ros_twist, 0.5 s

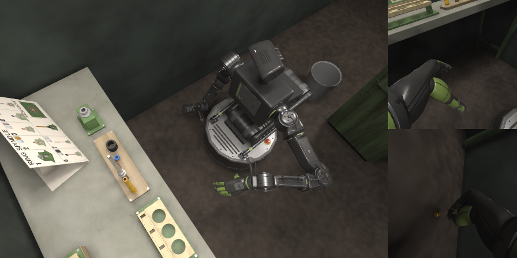R 185 -412 71, -20 -45 -87, 92 -40 -1, 0, tips 15 40 124, 17 51 125, 6 44 74, -10 40 66, -21 39 59. L 455 267 702, -8 -43 -90, -98 18 0, 96, tips 15 12 123, 21 -106 124, 4 -106 125, -13 -107 122, -28 -104 102. Base. Camera 814 390 2005, -28 -30 -91, -80 60 5

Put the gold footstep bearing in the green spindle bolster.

right_twist: {linear: {x: -0.003, y: -0.007, z: -0.006}, angular: {x: 0.13, y: -0.13, z: -0.25}}
right_gripper: {position: 0.014}
right_thumb: {thumb_x: -0.001, thumb_y: -0.046, thumb_z: 0.004}
right_index: {index_x: -0.006, index_y: 0.053, index_z: 0.007}
right_middle: {middle_x: 0.000, middle_y: 0.000, middle_z: 0.003}
right_ring: {ring_x: 0.000, ring_y: 0.000, ring_z: 0.002}
right_little: {little_x: 0.001, little_y: 0.000, little_z: 0.001}
left_twist: {linear: {x: 0.000, y: 0.000, z: 0.000}, angular: {x: 0.00, y: 0.00, z: 0.00}}
left_gripper: {position: 0.096}
left_thumb: {thumb_x: 0.000, thumb_y: 0.000, thumb_z: 0.000}
left_index: {index_x: 0.000, index_y: 0.000, index_z: 0.000}
left_middle: {middle_x: 0.000, middle_y: 0.000, middle_z: 0.000}
left_ring: {ring_x: 0.000, ring_y: 0.000, ring_z: 0.000}
left_little: {little_x: 0.000, little_y: 0.000, little_z: 0.000}
cmd_vel: {linear: {x: 0.000, y: 0.000}, angular: {z: 0.000}}
